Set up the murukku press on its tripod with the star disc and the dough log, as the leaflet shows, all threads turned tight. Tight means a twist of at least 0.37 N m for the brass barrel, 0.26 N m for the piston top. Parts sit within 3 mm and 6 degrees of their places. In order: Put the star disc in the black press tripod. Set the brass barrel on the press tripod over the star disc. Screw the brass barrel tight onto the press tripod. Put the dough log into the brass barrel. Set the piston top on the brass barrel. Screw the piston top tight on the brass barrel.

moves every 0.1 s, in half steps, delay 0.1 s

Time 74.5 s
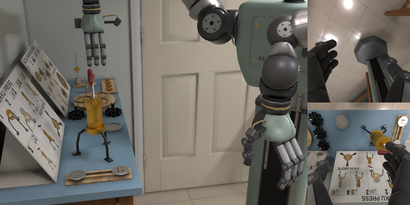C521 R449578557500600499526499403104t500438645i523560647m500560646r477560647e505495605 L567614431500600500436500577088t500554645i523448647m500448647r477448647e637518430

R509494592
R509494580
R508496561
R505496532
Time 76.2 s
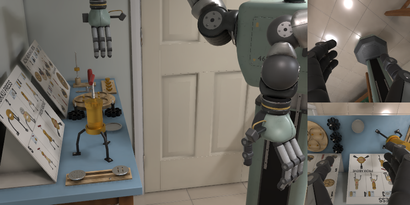C521 R451577577500600500526500403104t500439645i523560647m500560646r477560647e516495615 L567614431500600500436500577088t500554645i523448647m500448647r477448647e637518430

hold
hold
hold
hold
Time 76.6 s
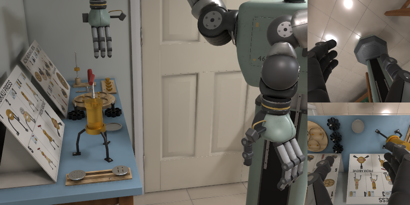C521 R451577577500600500526500403104t500439645i523560647m500560646r477560647e516495615 L567614431500600500436500577088t500554645i523448647m500448647r477448647e637518430

done
